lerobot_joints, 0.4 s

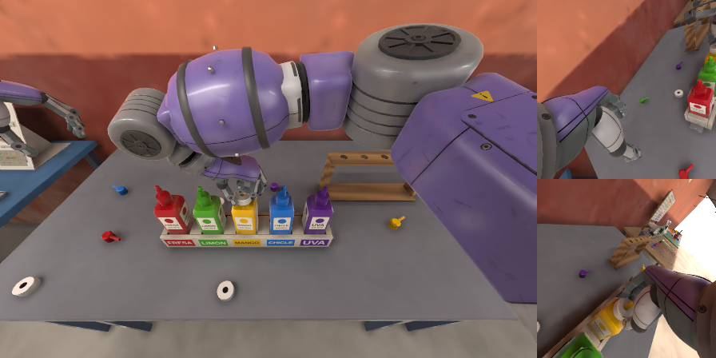R joints 129 -6 -100 89 91 -116 163, 435 57 181, 0 -1 -100, 31 -95 1, 26, tips 3 26 123, 26 66 125, 6 68 125, -10 43 56. L joints 116 83 -66 88 104 -77 -24, 491 436 287, 0 0 -100, -86 50 0, 65, tips 15 -7 125, 21 -86 126, 4 -87 126, -12 -86 121. Torso joints 407. Base. Head 0 45. Camera 176 0 490, 71 0 -71, 0 -100 0
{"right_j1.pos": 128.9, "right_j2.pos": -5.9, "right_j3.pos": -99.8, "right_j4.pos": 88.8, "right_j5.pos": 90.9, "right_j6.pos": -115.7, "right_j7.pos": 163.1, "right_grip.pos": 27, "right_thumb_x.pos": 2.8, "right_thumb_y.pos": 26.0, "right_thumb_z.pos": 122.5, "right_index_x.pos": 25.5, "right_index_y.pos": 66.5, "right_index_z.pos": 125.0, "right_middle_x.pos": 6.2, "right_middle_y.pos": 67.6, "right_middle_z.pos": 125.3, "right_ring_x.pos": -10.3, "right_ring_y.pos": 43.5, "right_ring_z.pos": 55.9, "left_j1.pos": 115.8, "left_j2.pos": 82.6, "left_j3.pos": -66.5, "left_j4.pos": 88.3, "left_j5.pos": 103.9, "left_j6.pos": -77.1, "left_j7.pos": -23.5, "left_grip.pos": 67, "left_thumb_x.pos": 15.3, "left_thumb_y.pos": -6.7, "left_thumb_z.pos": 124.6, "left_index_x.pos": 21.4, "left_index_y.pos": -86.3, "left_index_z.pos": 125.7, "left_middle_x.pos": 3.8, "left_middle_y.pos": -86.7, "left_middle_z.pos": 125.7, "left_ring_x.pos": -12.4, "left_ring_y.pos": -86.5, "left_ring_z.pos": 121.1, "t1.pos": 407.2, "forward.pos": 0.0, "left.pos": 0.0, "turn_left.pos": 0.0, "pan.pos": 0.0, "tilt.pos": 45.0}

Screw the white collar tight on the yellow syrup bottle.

{"right_j1.pos": 128.8, "right_j2.pos": -6.0, "right_j3.pos": -99.6, "right_j4.pos": 88.0, "right_j5.pos": 91.2, "right_j6.pos": -115.8, "right_j7.pos": 163.3, "right_grip.pos": 10, "right_thumb_x.pos": 13.0, "right_thumb_y.pos": 30.9, "right_thumb_z.pos": 122.7, "right_index_x.pos": 23.9, "right_index_y.pos": 66.3, "right_index_z.pos": 124.8, "right_middle_x.pos": 5.5, "right_middle_y.pos": 61.3, "right_middle_z.pos": 123.3, "right_ring_x.pos": -10.3, "right_ring_y.pos": 43.6, "right_ring_z.pos": 55.9, "left_j1.pos": 115.7, "left_j2.pos": 82.5, "left_j3.pos": -66.5, "left_j4.pos": 88.2, "left_j5.pos": 103.9, "left_j6.pos": -77.1, "left_j7.pos": -23.6, "left_grip.pos": 68, "left_thumb_x.pos": 15.3, "left_thumb_y.pos": -6.8, "left_thumb_z.pos": 124.6, "left_index_x.pos": 21.4, "left_index_y.pos": -87.0, "left_index_z.pos": 125.7, "left_middle_x.pos": 3.8, "left_middle_y.pos": -87.2, "left_middle_z.pos": 125.7, "left_ring_x.pos": -12.4, "left_ring_y.pos": -86.7, "left_ring_z.pos": 121.2, "t1.pos": 407.2, "forward.pos": -0.1, "left.pos": 0.0, "turn_left.pos": 0.0, "pan.pos": 0.0, "tilt.pos": 45.0}
